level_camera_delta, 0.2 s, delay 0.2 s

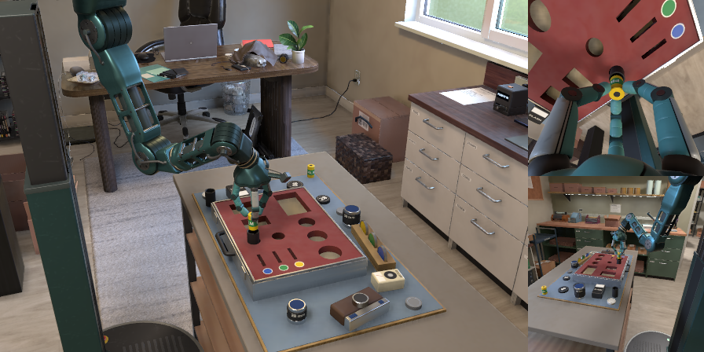R -38 733 1235, 1 100 0, -78 1 -63, 22, tips 0 -18 153, 18 10 152, -17 10 153. Base. Camera 885, -1 45 89, 100 1 0

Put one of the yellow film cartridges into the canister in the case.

R501509500500500500484t500504499i495498498m505498498 B500500500
